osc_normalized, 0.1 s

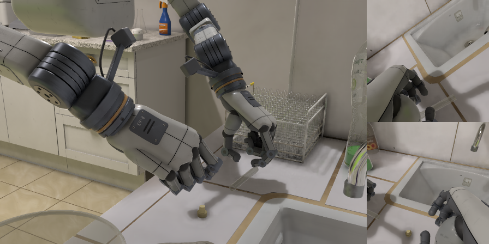R 451 -316 92, -1 55 -84, 100 1 0, 16, tips 17 25 106, 17 69 108, 7 43 74, -10 40 66, -21 39 60. L 474 -127 32, -2 -17 -99, -99 13 -1, 11, tips 18 -28 106, 17 -65 108, 6 -43 74, -9 -40 66, -21 -39 60. Camera 699 -798 358, -44 84 -33, 88 47 1

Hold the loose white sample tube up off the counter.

[0.000, 0.000, 0.000, 0.000, 0.000, 0.000, 0.66, 0.000, 0.000, 0.000, 0.000, 0.000, 0.000, 0.000, 0.000, 0.000, 0.000, 0.000, 0.000, 0.000, 0.000, 0.000, 0.000, 0.000, 0.000, 0.000, 0.000, 0.000, 0.76, 0.000, 0.000, 0.000, 0.000, 0.000, 0.000, 0.000, 0.000, 0.000, 0.000, 0.000, 0.000, 0.000, 0.000, 0.000]
